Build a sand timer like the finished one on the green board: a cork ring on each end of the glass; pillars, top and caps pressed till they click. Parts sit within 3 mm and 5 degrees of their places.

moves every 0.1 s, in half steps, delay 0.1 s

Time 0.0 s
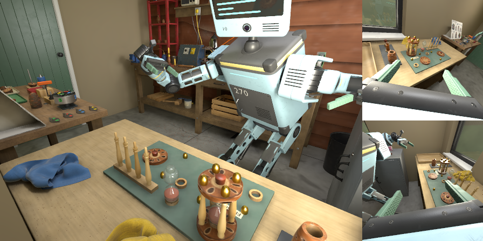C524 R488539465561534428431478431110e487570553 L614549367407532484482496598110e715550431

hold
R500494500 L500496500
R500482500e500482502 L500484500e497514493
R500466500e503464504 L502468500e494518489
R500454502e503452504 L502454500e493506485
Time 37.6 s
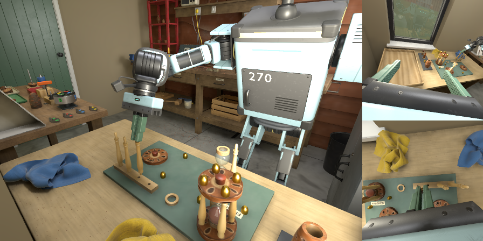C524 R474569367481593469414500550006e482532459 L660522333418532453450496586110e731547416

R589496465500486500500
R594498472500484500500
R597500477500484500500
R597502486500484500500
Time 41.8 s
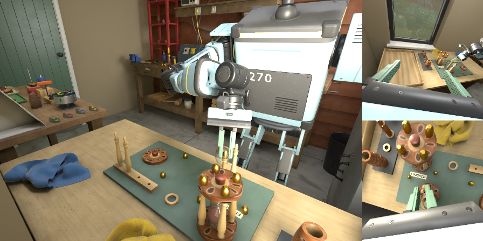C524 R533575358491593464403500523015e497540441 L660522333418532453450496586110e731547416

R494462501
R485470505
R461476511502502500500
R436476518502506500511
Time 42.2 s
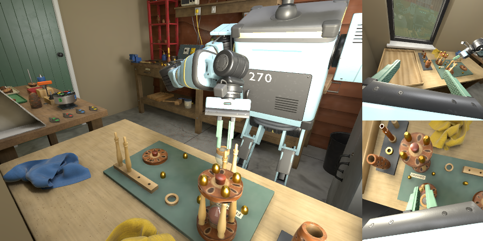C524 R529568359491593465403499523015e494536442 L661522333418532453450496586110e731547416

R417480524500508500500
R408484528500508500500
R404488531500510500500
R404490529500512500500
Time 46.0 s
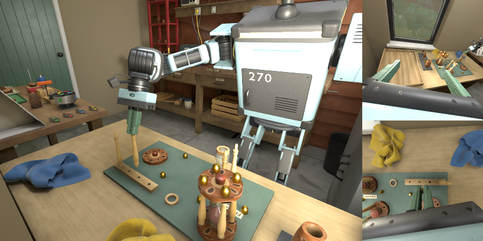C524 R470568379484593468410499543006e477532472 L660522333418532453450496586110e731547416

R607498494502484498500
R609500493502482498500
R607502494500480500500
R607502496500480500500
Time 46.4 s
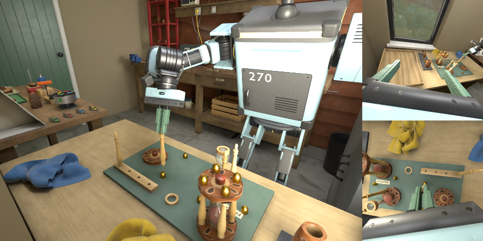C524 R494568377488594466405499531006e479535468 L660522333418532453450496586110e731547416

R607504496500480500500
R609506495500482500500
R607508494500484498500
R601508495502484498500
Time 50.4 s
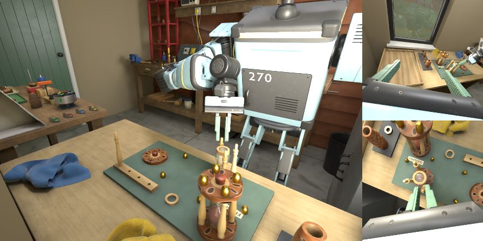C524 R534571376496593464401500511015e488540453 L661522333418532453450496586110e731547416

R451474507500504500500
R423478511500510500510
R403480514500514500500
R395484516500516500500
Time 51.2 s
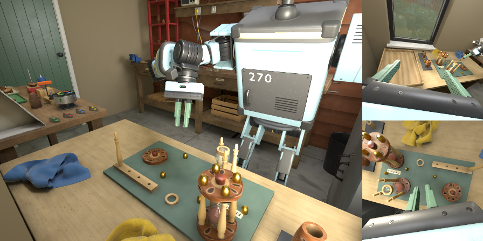C524 R497563381490593466405500530025e478533471 L661522333418532453450496586110e731548416

R393500516500520502500
R393502516500520500500
R393506516500520500500
R395512516498518500500
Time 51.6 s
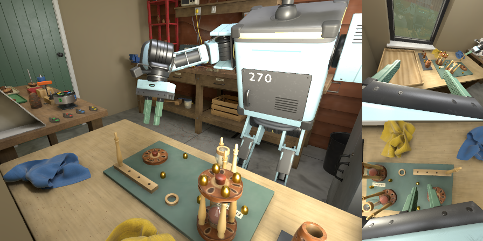C524 R474563384484594468410500544025e476531477 L661522333418532453450496586110e731548416

R399518515498516502500
R409522513500512502500
R430522509500508500500
R456518506
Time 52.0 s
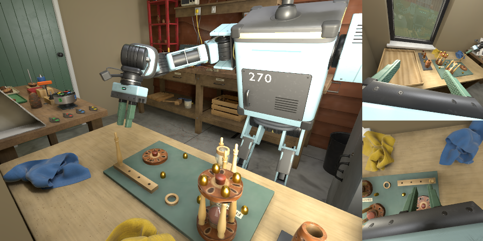C524 R453567387481593470416500554025e475532479 L660522333418532453450496586110e731548416

R480510504
hold
hold
hold
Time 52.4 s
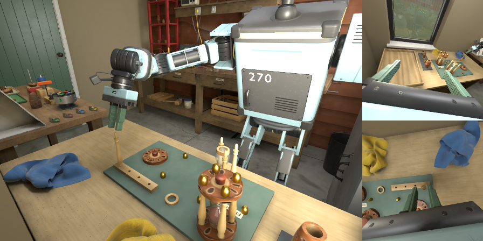C524 R449569388480593470416500554025e475532479 L661522333418532453450496586110e731548416

R497516496
R497530494
R497536494
R498528498
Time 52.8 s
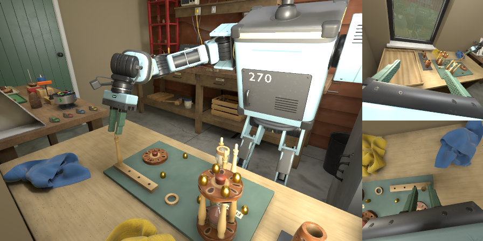C524 R448574387480593470416500554025e476534478 L660522333418532453450496586110e731548416

R500518500
hold
hold
R502500500500500500475
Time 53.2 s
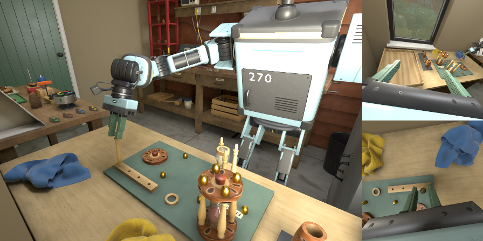C524 R448577387480593470416500554025e476535478 L661522333418532453450496586110e731548416

hold
R500500500
hold
hold
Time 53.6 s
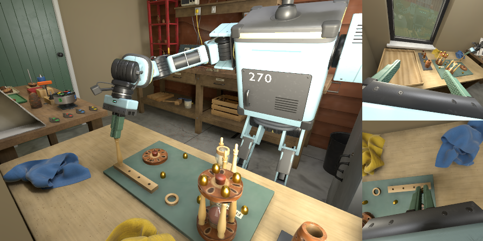C524 R448577387480593470416500554006e476535478 L661522333418532453450496586110e731548416

hold
R500484500
R502468500
R508466498
R522474496
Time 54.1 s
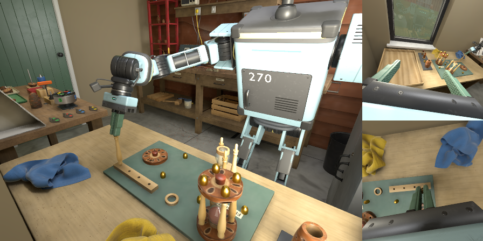C524 R449572387480593470416500554006e476533478 L660522333418532453450496586110e731548416

R544482487
R568486481500498500500
R585490478500496500500
R593494476500494500500
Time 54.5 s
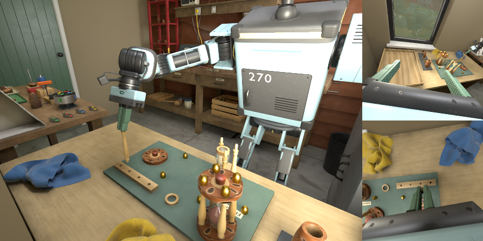C524 R460568384480593470415500553006e476533476 L660522333418532453450496586110e731548416

R593498476e509500472
R595500474500494500500
R595500474500494500500
R597506473502494500500
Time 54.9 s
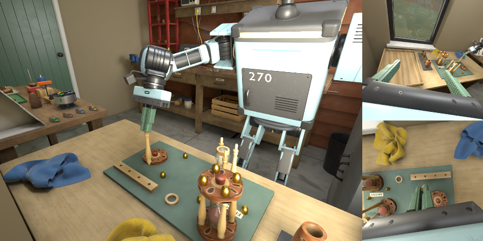C524 R481568378481593469413499550006e479534469 L660522333418532453450496586110e731547416

R595502474500494500500
R595504474500494498500
R595506476500494498500
R595508476500494500500
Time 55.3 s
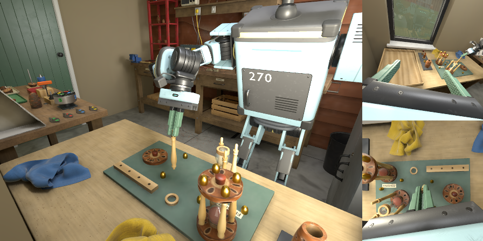C524 R502569373483593468411500546006e484536459 L661522333418532453450496586110e731547416

R589508477
R579508479500496500500
R560506484
R541506488
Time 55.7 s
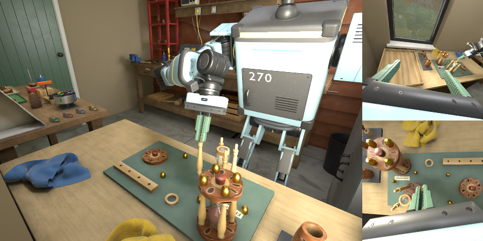C524 R520570368484593468410499543006e490538449 L661522333418532453450496586110e731547416

R519504494
hold
R500500500
hold
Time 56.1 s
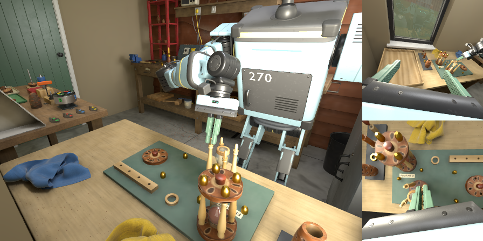C524 R524571367484593467410499543006e491539447 L660522333418532453450496586110e731547416

hold
R500510500
R500520500
R498524500
R500520500
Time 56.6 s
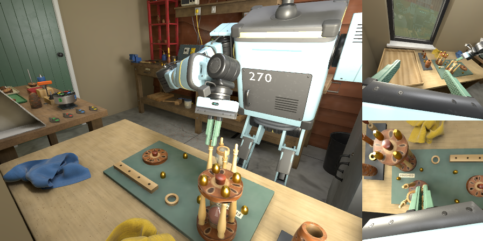C524 R524574367484593467410500543006e492540448 L661522333418532453450496586110e731547416

R500512500
R500504500
hold
hold
R500510500
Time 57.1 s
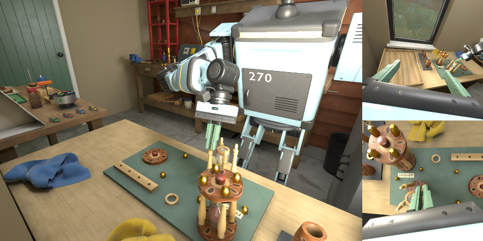C524 R524576367484593467410499543006e492541448 L661522333418532453450496586110e731547416

R500520500
R500528500
R498534500
R500534500
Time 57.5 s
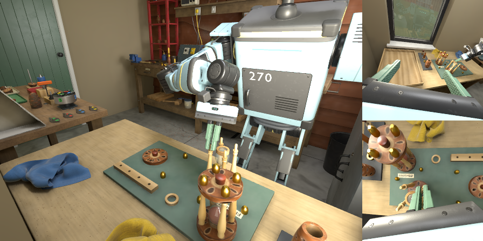C524 R524576367483593466410500543006e492542449 L661522334418532453450496586110e731547417

hold
hold
hold
R500518500
R500506500
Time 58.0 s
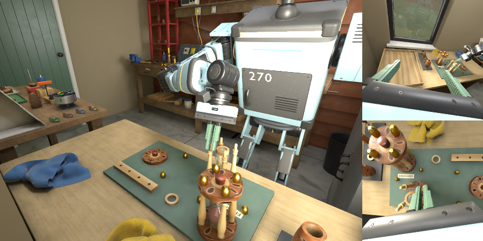C524 R524576367483592465410500543006e491542449 L661522334418532453450496586110e731547417

R500504500
R500502502504500499510
R502502502504500499509
hold
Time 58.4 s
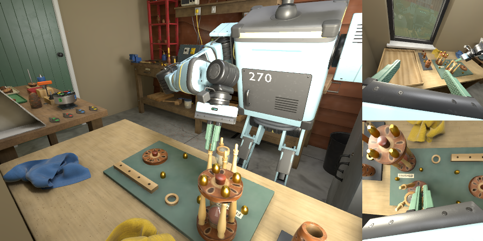C524 R524576367484593467410499543016e492542448 L661522333418532453450496586110e731547416

hold
hold
hold
R500482500
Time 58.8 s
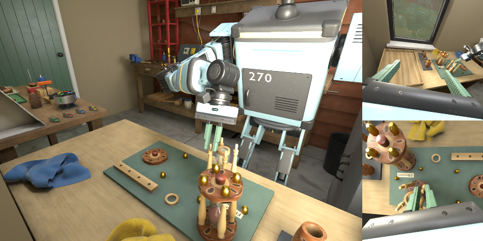C524 R524576367484593468410499543015e492541448 L661522333418532453450496586110e731547416

R498466500
R495464505
R486472511
R466482527500502500500
